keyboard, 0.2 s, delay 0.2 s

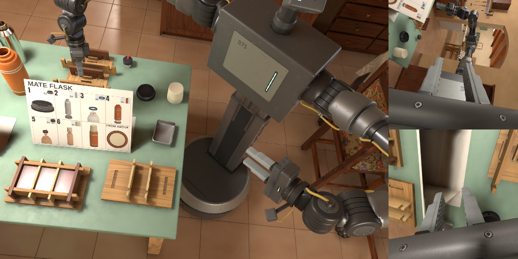R -315 1002 812, 1 97 -25, -28 24 93, 27. L 244 688 327, -65 24 72, -7 -96 27, 32. Camera 1286, 12 86 50, 99 -14 0

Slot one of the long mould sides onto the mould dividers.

R> a11 f34 w29 i5 e5
